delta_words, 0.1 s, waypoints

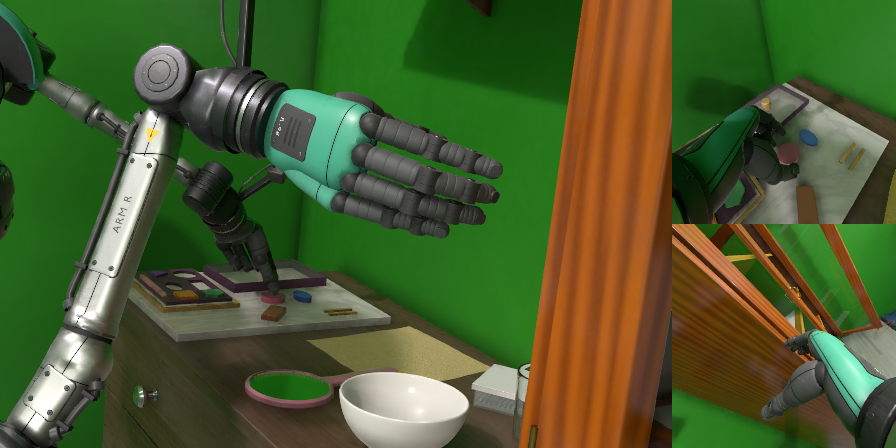R 100 122 789, 96 18 21, 21 3 -98, 96, tips 15 -12 123, 21 106 124, 4 106 125, -13 107 122, -28 104 102. L -54 484 1684, 50 87 4, 7 0 -100, 33, tips 15 -14 125, 15 -80 126, 6 -44 74, -10 -40 66, -22 -39 59. Base. Camera 1312, 2 22 97, 100 -10 0

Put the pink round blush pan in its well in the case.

R right 0 L right 2 down 15 open 1t500500500i500500500m500500500r500500500l500500500 B500500499
